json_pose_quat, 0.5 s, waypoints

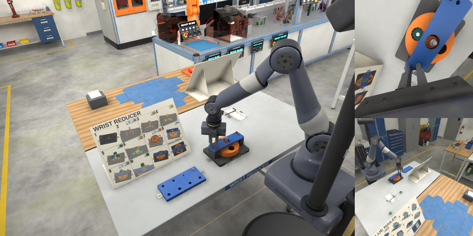R 394 268 84, 0 -1 -100, -68 -74 0, 16. Base. Camera -297 797 834, 74 -37 -56, -49 -87 -8
{"arm": {"position": [0.394, 0.268, 0.084], "rotation": [0.003, 0.932, -0.363, 0.001], "gripper": 0.016}, "base": [0.000, 0.000, 0.000]}

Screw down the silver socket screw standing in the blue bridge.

{"arm": {"position": [0.395, 0.275, 0.084], "rotation": [0.006, 0.988, 0.153, -0.001], "gripper": 0.014}}
